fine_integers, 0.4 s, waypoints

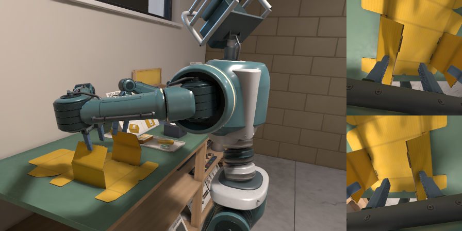R 499 -77 162, 1 24 -97, -2 -97 -24, 63. L 500 80 163, -2 -25 -97, 0 -97 25, 62. Base. Camera -160 870 526, 38 -89 -24, -91 -40 5
49860,-7681,16240,-28960,262,-113,6258,49973,8011,16278,28896,-48,-231,6228,0,0,0

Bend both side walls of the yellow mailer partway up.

49855,-7429,16200,-28927,259,-138,6252,49966,7832,16241,28853,-36,-196,6222,-23,-6,0
